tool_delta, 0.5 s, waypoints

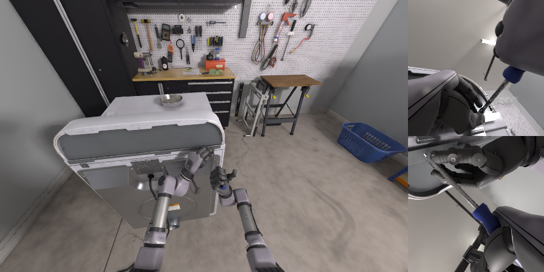R 92 429 321, 40 -92 -3, -92 -40 3, 4, tips 3 22 123, 22 41 64, 5 41 65, -11 37 64, -27 37 62. L 34 482 454, 71 4 70, -3 100 -3, 7, tips 15 -37 124, 22 -62 125, 5 -56 126, -11 -37 59, -27 -36 54. Base. Head 0 40. Camera 1385, 0 65 76, 100 0 0

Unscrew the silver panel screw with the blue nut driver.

R499531505461488505497t499507500i500502497m500500496r500501491l500501492 L498498503500500500493t501495499i500499500m500501500r501501501l500501501 B500500500
